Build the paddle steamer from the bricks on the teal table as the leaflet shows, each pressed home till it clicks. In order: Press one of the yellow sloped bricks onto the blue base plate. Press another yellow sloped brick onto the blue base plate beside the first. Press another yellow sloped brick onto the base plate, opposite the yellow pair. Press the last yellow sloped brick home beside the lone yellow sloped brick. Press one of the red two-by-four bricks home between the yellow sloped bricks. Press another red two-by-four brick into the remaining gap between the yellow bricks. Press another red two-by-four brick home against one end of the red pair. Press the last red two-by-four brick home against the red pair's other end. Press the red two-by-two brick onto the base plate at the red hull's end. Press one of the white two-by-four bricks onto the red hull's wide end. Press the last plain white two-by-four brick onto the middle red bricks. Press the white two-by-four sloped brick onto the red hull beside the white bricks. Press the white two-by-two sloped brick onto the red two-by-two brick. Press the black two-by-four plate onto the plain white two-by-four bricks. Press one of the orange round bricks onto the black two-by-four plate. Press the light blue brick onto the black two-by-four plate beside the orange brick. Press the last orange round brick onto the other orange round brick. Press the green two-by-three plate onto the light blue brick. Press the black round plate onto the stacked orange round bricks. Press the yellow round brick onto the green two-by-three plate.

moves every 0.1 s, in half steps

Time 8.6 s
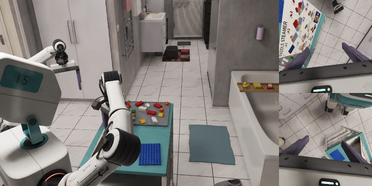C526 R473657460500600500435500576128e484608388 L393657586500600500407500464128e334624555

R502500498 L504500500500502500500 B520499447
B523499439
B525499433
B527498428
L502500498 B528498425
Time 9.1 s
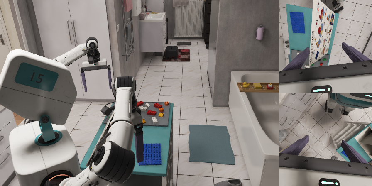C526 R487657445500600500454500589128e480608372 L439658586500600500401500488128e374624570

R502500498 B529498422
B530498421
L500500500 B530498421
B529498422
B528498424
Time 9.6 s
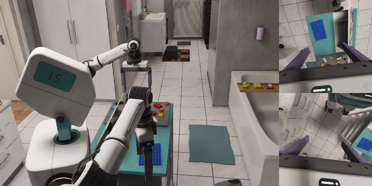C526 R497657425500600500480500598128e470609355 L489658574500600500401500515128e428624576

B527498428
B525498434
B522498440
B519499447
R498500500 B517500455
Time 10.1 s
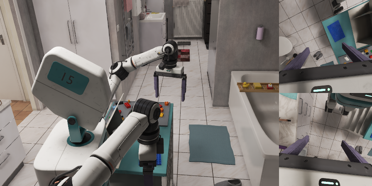C526 R502657402500600500507500600128e458609344 L535658547500600500409499541128e471624568

L498500502 B514500464
R500500502 B510500473
L498500502 B506500482
R498500502 L496498504 B503500492
B506500499
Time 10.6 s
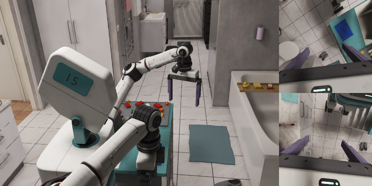C526 R502658395500600500516500599128e453609340 L548657537500600500413500550128e486624563

B515500501
R504500500 L504502498500498500500 B526500501
B537500500
B547500500
B555500500
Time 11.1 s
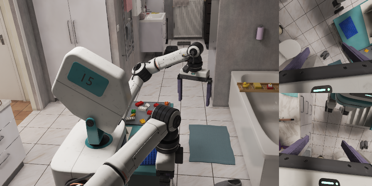C526 R517657393501600500516500599128e469608338 L563657535500600500413500549128e501624561

B560500500
B563500500
L500500500 B565500501
B565500501
B562500501
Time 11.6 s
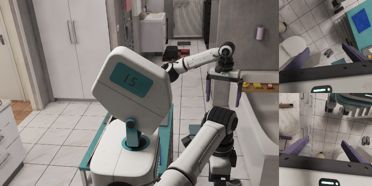C526 R552657387500600500516500599128e504608333 L597657529500600500412500548128e535624555

B557500500
B551500500
B543500500
B533500500
B523500500
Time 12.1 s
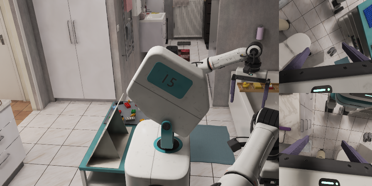C526 R579658383500600500516500599128e530608328 L623658525500600500412500548128e561624551

B512500500
B504500503
B505500509
B511500518
B518500527
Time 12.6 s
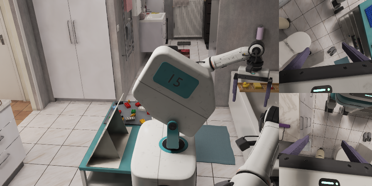C526 R583657384501600500514500599128e538608328 L625657527500600500412500547128e563624552

L504504502 B524501536
R502500502 B530501544
B534502552
L502500502 B538502558
B542502564
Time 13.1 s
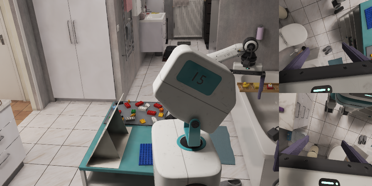C526 R609657398500600500495500600128e573608335 L624657547500600500404500530128e558624559

B545503569
B548503574
L498502502 B550504577
B551504579
R500500502 B552504580
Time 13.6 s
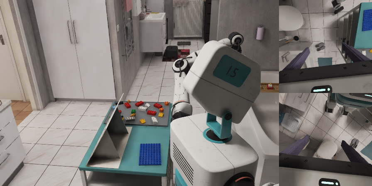C526 R643657428500600500467500595128e626608358 L615657575500600500400500502128e548624569

B552504581
B552504580
B551504578
B549503575
B546503572
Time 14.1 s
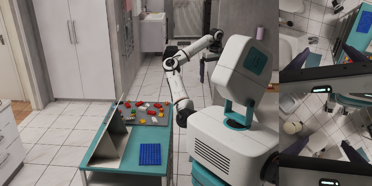C526 R668657470500600500441500581128e672608397 L597658601500600500404500472128e535624575

B543503567
B540502561
L500500500 B535501554
B530501547
L500498498 B526501540
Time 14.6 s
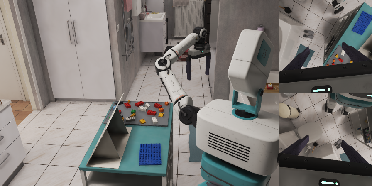C526 R677658504500600500424500565128e698608434 L580658617500600500413500451128e525624578

R498500498 B521501532
B515501523
B509500513
R500498496 L502498498 B503500505
hold
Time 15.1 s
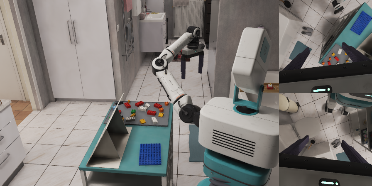C526 R679658516500600500420500559128e705608448 L573658621500600500417500445128e522624578

hold
hold
hold
hold
hold
hold
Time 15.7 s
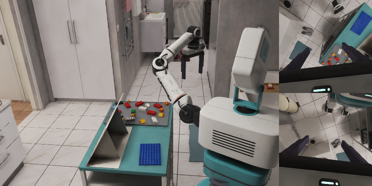C526 R678657516500600500420500559128e705608448 L573657621500600500417500445128e522624578

B504500506
B512500515
B520500525
B528501534
L500502502 B535502542
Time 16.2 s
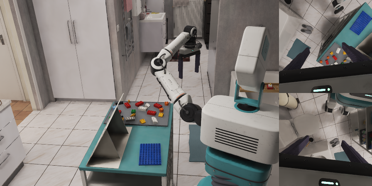C526 R680657528500600501416500554128e711608462 L567657626500600500421500439128e519624579

B541502550
R498500504 L498502502 B546502558
B551503565
B556504570
L498502502 B559504574
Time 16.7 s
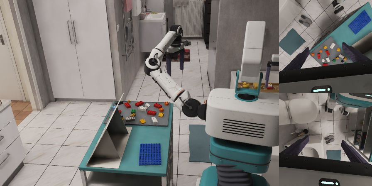C526 R678657569500600500406500533128e723608511 L547657638500600500437500423128e510624582

B561504577
L498500500 B563505579
B564505580
R498500502 B563505580
B562504578
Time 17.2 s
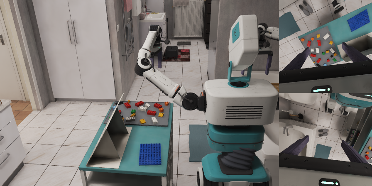C526 R663657620500600500400500504128e723608579 L516658647500600500463500407128e498624582

B559504574
B556504570
B552503565
B547503560
B541502552
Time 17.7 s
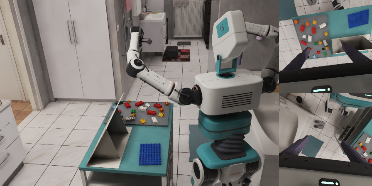C526 R637657659500600500403500478128e706608634 L488658647500600500488500401128e488624579

B535501544
R502500498 L502498498 B529501535
B521501526
R502500498 L502500500 B513500517
L502500500 B505500508
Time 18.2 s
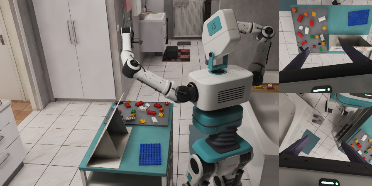C526 R621658675500600500406500466128e693608659 L475658644500600500500500400128e483624578

B501500504
B500500507
B500500515
B500500522
L498500498 B500500528
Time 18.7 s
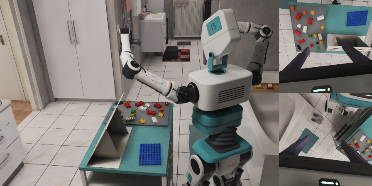C526 R618658675500600500408500462128e690609662 L473658639500600500505500400128e484624572

B501500534
B501500540
B500499545
L500500498 B500500550
B500500556
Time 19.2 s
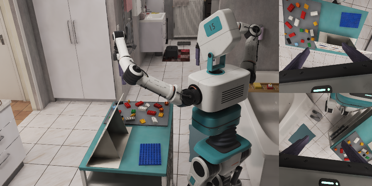C526 R603657675500600500415500448128e676608674 L466657616500600500520500402128e487624552

B500500561
R498500500 B500500565
L500500498 B501500568
B501500572
B500500576
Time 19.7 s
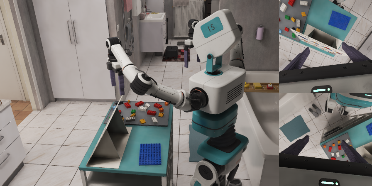C526 R580657670500600500431500428128e650608688 L462657579500600500544500410128e498624522

B500500578
R500500498 B500500580
B500500582
B500500584
B500500584
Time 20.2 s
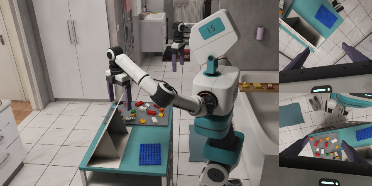C526 R554658657500600500456500410128e616608695 L470658533500600500569500428128e522624491

B501500584
B501500584
B500500583
B500500582
B500500580
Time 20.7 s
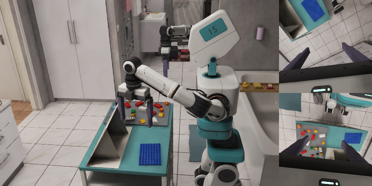C526 R533658635500600500487500401128e580608691 L492658492500600500589500454128e555624468

B500500578
B500500575
B501500572
B501500568
B500500564
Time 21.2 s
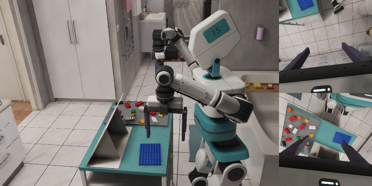C526 R521657612500600500515500401128e551608678 L522658462500600500598500480128e589624457

B500500560
B500500555
B500500550
L498500500 B500500545
B500500539
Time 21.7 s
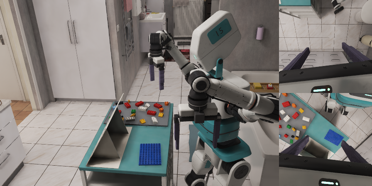C526 R517658593500600500535500406128e532608664 L548658447500600500600500501128e615624455

L498500502 B500500533
R500500502 B500500527
B500500521
B500500514
L498500500 B500500508
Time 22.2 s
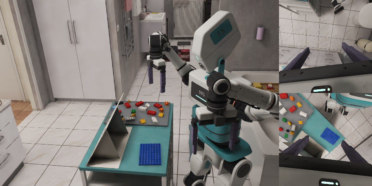C526 R517657584500600500543500410128e525608657 L561658442500600500599500510128e627624456

hold
hold
hold
hold
R500510500500500500460
